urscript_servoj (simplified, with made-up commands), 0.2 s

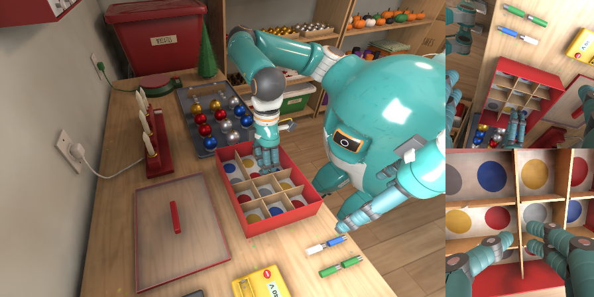R joints 129 46 -79 103 107 -82 -5, 442 22 92, 0 12 -99, 0 99 12, 14, tips 0 -16 146, 12 15 147, -12 15 147. L joints 39 132 12 117 -36 78 57, 370 252 221, 9 -24 -97, 95 33 1, 126, tips 0 75 145, 12 -74 147, -12 -74 147. Torso joints 382. Base. Camera 655 364 534, -20 -70 -69, -95 30 -4
right: servoj([2.2456, 0.7997, -1.3776, 1.8009, 1.8726, -1.4268, -0.0846])
right: rq_move(227)
right: set_thumb([0.000, -0.016, 0.146])
right: set_index([0.012, 0.015, 0.147])
right: set_middle([-0.012, 0.015, 0.147])
left: servoj([0.6813, 2.3045, 0.2143, 2.0494, -0.6244, 1.3571, 1.0015])
left: rq_move(0)
left: set_thumb([0.000, 0.075, 0.145])
left: set_index([0.012, -0.074, 0.147])
left: set_middle([-0.012, -0.074, 0.147])
set_torso([0.382])
set_base([0.000, 0.000, 0.0000])

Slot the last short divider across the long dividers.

right: servoj([2.2671, 0.9049, -1.3601, 1.8446, 1.9225, -1.4620, -0.1329])
left: servoj([0.6835, 2.3061, 0.2159, 2.0481, -0.6226, 1.3592, 1.0023])
set_torso([0.381])
set_base([0.000, 0.000, -0.0001])
